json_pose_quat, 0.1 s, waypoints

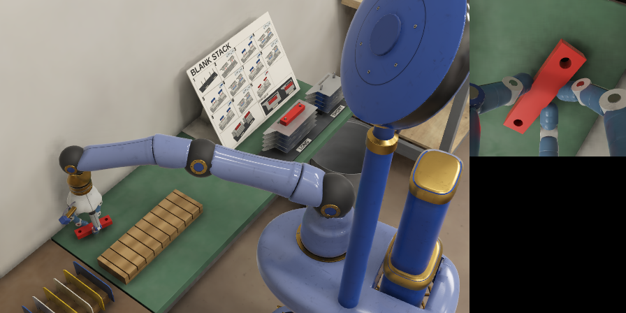R 667 239 28, 0 1 -100, 91 -43 0, 22, tips 0 -24 146, 11 11 145, -14 10 143. Base. Camera -226 1026 1379, 34 -63 -70, -88 -47 -1
{"arm": {"position": [0.667, 0.239, 0.028], "rotation": [0.003, -0.844, -0.536, -0.001], "gripper": 0.022, "thumb": [0.000, -0.024, 0.146], "index": [0.011, 0.011, 0.145], "middle": [-0.014, 0.010, 0.143]}, "base": [0.000, 0.000, 0.000]}

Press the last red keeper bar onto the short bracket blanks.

{"arm": {"position": [0.668, 0.238, 0.060], "rotation": [0.003, -0.842, -0.540, 0.003], "gripper": 0.000, "thumb": [0.000, 0.008, 0.128], "index": [-0.013, -0.011, 0.125], "middle": [0.009, -0.006, 0.127]}}
